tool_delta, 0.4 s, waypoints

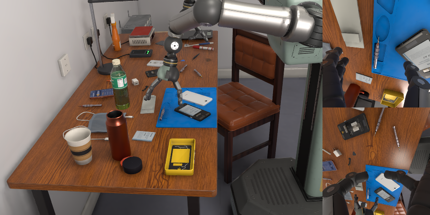R 71 556 1630, -17 99 0, 99 17 0, 29, tips 0 -24 129, 23 102 130, 0 22 131, -23 102 129. L -43 703 1306, -23 95 -21, 97 20 -14, 119, tips 0 69 146, 23 -76 146, 0 -67 148, -23 -76 146. Base. Camera 770, -4 49 87, 100 8 0

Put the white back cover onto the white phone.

R500500500500500500499t500500500i500500500m500500500r500500501 L501504500502503508507t500502498i500506501m500498498r500506501 B500500500
